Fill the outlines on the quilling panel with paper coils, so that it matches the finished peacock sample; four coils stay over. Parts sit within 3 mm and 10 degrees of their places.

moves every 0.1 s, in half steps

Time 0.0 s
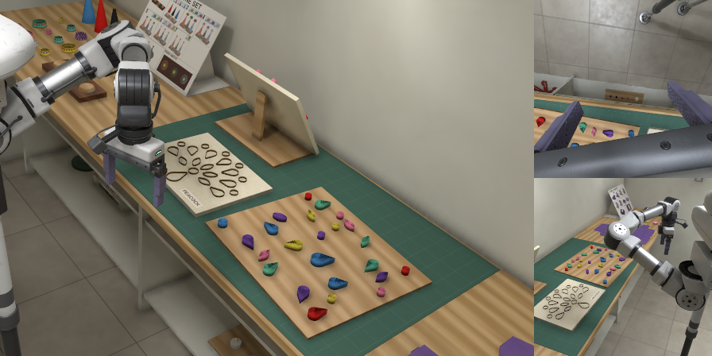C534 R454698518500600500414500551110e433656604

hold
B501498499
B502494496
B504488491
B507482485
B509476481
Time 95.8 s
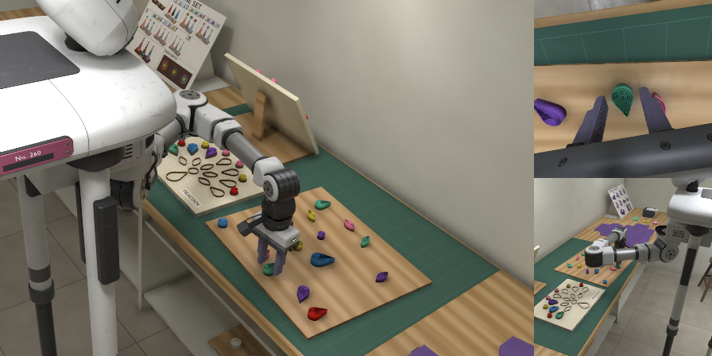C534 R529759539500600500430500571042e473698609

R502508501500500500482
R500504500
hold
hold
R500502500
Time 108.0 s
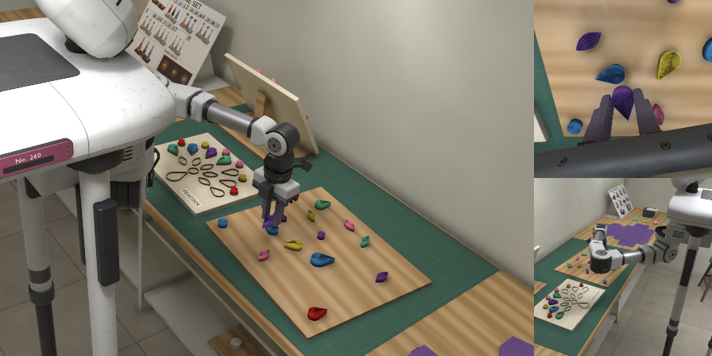C534 R529749575500600499570499428027e447691613

R454500626502534501500
R454502626502534501500
R454500626502534501500
R454500626500534500500
R454500626500534500500
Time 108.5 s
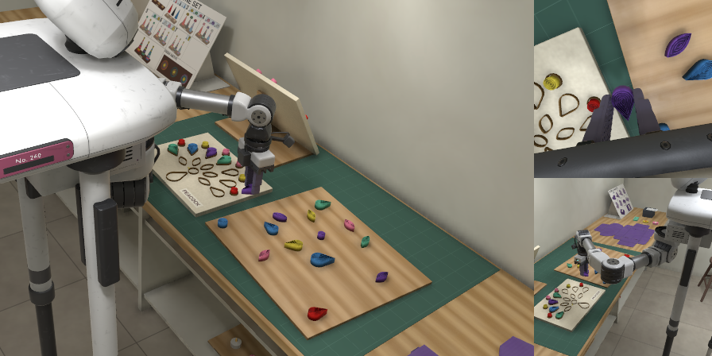C534 R517749607500600499546499411027e426692611

R454500624502534501500
R457502613502532501500
R464504596502528501500
R473508571500524500500
R481512551502518501500
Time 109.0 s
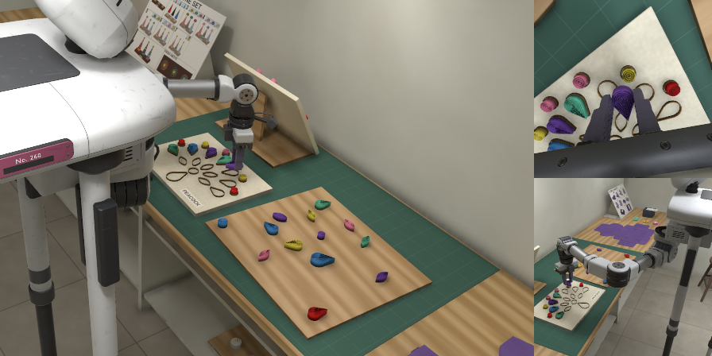C534 R506750634500600499521499402027e420692609

R489514530502512501500
R495514517
R498514508500504500500
R499512502
R500506500500500500500
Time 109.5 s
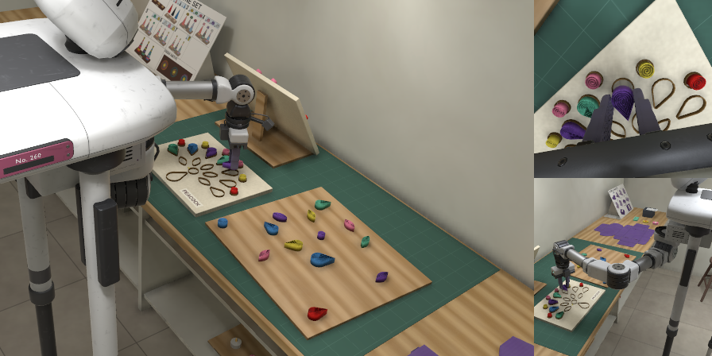C534 R505753638500600500515500401027e419694609

hold
hold
R502508501
R502514501
R502518499500498500500
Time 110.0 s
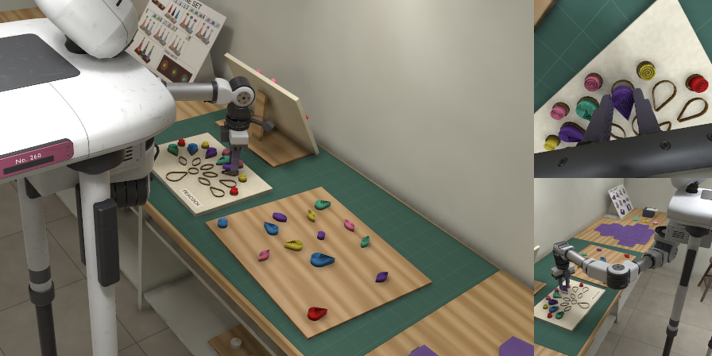C534 R505755638500600500515500401027e420694609

R500516500
R500516500e501516498
R500512500
hold
R500506500
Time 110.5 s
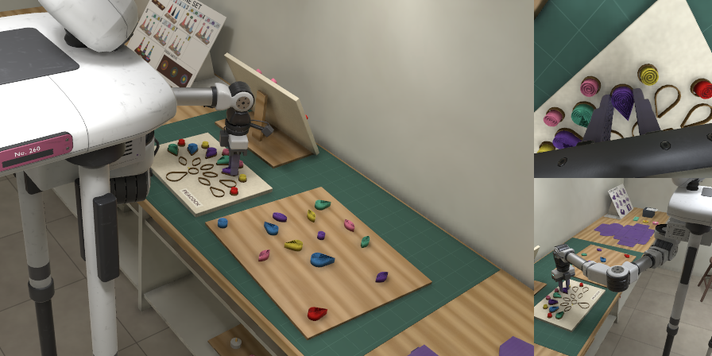C534 R505758638500600500516500401027e420697609

hold
hold
R500502500500500500510
R500502500500500500507
hold
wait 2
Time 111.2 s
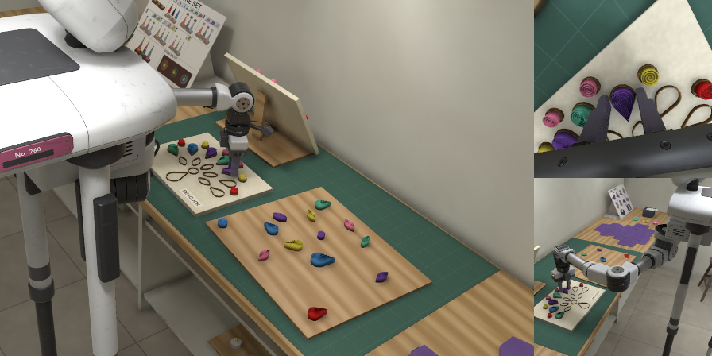C534 R505759638500600500516500401034e420697609

hold
R502494501
R502484499500502500500
R505474489500508500508
R510468474500514500500
R520468452500524500500
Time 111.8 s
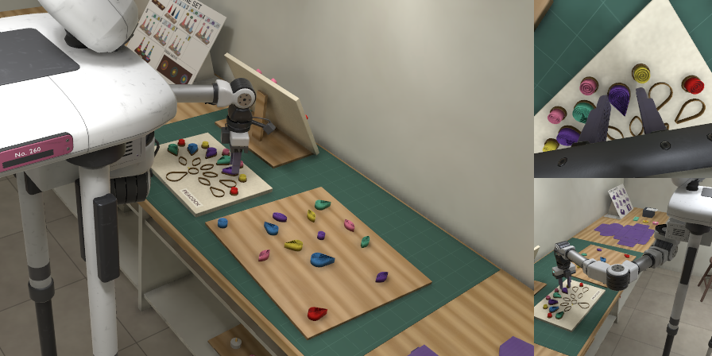C534 R506754636500600500511500401041e420695609

R530472432500532500500
R537478413500538500500
R544486396500542500500
R549494387500544500500
R549498385500544500500e551502512
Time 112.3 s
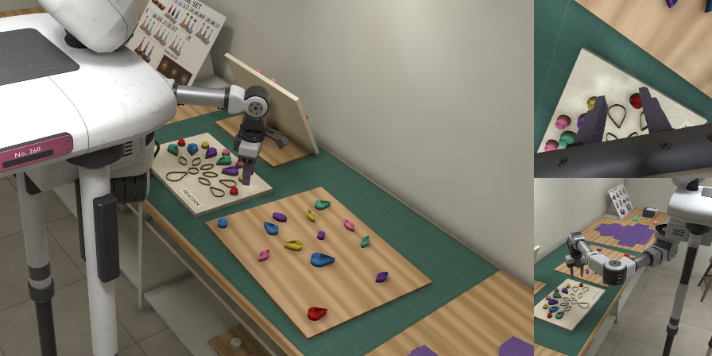C534 R516749613500600501478501402042e426692611

R549502385498544501500e561506511
R549504385498544501500e568506511
R547508393498544499500e569508507
R541510406500542500500
R532514424500538500500
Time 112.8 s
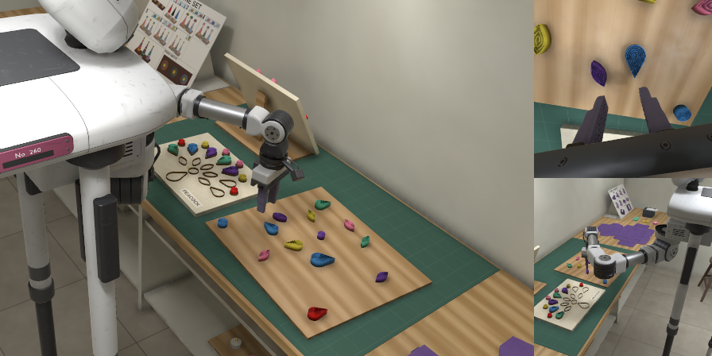C534 R528750586500600500443500418042e443693613

R525516443500530500500
R517516463498522499500
R510514480498514499500
R503512490500508500500
R501506496
